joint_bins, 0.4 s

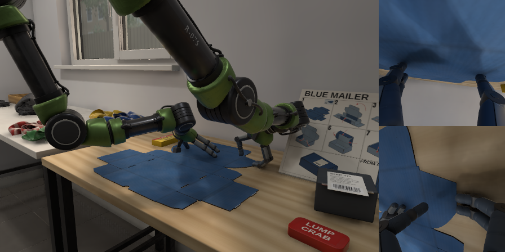R joints 5 41 43 61 -92 82, 689 -127 11, 0 37 -93, 1 -93 -37, 46, tips 0 -32 129, 12 31 130, -12 31 130. L joints -26 13 85 -52 -79 -47, 664 67 19, 72 -8 -69, 6 100 -5, 126, tips 0 76 145, 12 -74 147, -12 -74 147. Torso joints 559. Base. Camera -135 -561 330, 74 64 -21, 65 -76 1

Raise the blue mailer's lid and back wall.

126 127 132 128 128 131 94 128 128 128 128 128 128 128 128 128 128 128 128 128 128 128 239 128 128 128 128 129 128 128 128 128 128 128 128 128
